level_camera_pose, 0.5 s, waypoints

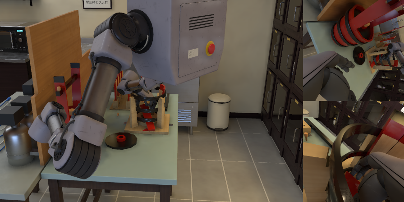R -37 713 1716, -10 98 16, 97 6 24, 58, tips 15 10 124, 24 83 125, 5 83 125, -11 40 66, -27 37 59. L -229 543 1109, 87 8 49, 41 -67 -62, 96, tips 15 12 123, 26 -105 124, 5 -106 125, -16 -106 122, -40 -102 103. Base. Camera 795, 0 37 93, 100 0 0
R491678679490598516597506524058t500500500i500500500m500500500r500500500l500500500 L443636527587508549541433438096t500500500i500500500m500500500r500500500l500500500 B500500500

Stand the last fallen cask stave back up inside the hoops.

R491678679489598516597506524047t500507500i500495500m500495500r500500499l500500499
